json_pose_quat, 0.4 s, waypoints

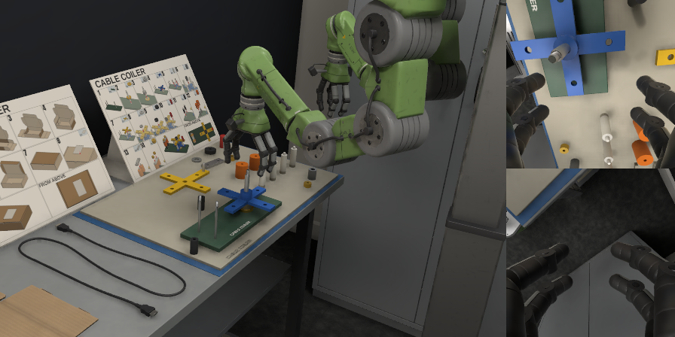R 356 -473 160, 0 0 -100, 71 -71 0, 40, tips 19 -28 147, 18 28 147, -18 27 146, -18 -28 147. L 437 -33 125, 0 0 -100, 97 -26 0, 89, tips 18 52 147, 18 -53 147, -18 -52 147, -18 52 147. Base. Camera -95 1259 737, 34 -85 -41, -91 -40 7
{"right": {"position": [0.356, -0.473, 0.160], "rotation": [0.002, 0.924, 0.383, 0.001], "gripper": 0.040, "thumb": [0.019, -0.028, 0.147], "index": [0.018, 0.028, 0.147], "middle": [-0.018, 0.027, 0.146], "ring": [-0.018, -0.028, 0.147]}, "left": {"position": [0.437, -0.033, 0.125], "rotation": [0.001, -0.793, -0.609, 0.001], "gripper": 0.089, "thumb": [0.018, 0.052, 0.147], "index": [0.018, -0.053, 0.147], "middle": [-0.018, -0.052, 0.147], "ring": [-0.018, 0.052, 0.147]}, "base": [0.000, 0.000, 0.000]}

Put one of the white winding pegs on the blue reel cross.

{"right": {"rotation": [0.002, 0.924, 0.383, 0.002], "gripper": 0.041, "ring": [-0.018, -0.027, 0.147]}, "left": {"position": [0.450, -0.092, 0.114], "rotation": [-0.001, -0.538, -0.843, 0.003], "thumb": [0.019, 0.053, 0.147], "middle": [-0.018, -0.053, 0.147], "ring": [-0.018, 0.053, 0.147]}}
